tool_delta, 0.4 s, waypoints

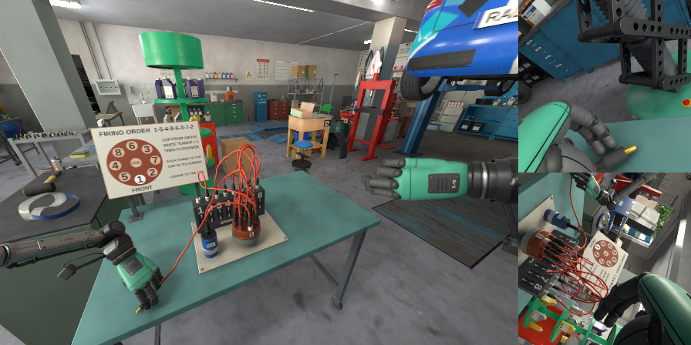R 274 197 357, -15 33 93, -98 5 -18, 24, tips 15 27 124, 23 66 126, 6 67 125, -10 40 66, -21 39 60. L -331 563 300, 9 100 -1, -84 9 54, 24, tips 15 -27 124, 24 -66 126, 7 -66 125, -10 -40 66, -21 -39 60. Base. Head 0 22. Camera 1382, 0 44 90, 100 0 0

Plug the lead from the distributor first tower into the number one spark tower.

R500500500500500500501t500500500r500500499l500500500 L501500498500499500495t500499500i500503500m500502500r500500500l500500499 B500500500
